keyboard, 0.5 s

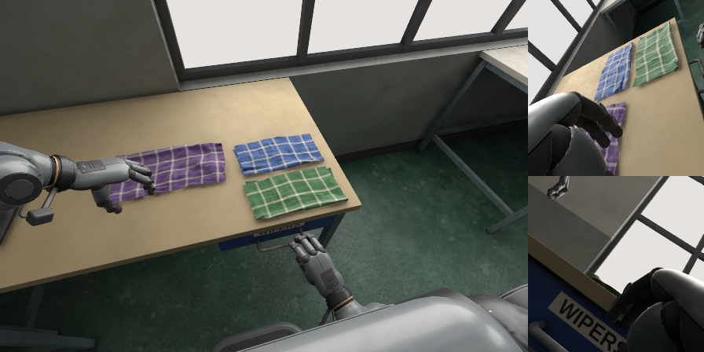R 95 647 229, -37 61 70, -28 -79 54, 37, tips 17 20 124, 26 73 125, 6 75 125, -15 76 121. L -297 461 287, 4 100 3, -72 5 -69, 59, tips 17 -9 124, 27 -85 125, 6 -85 125, -16 -85 121. Base. Head -14 52. Camera 1352, 0 80 61, 100 0 0

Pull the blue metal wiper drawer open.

R> a10 f21 w14 i2 j1 thumb 0 -1 0 middle 0 -2 0 ring 0 -1 0
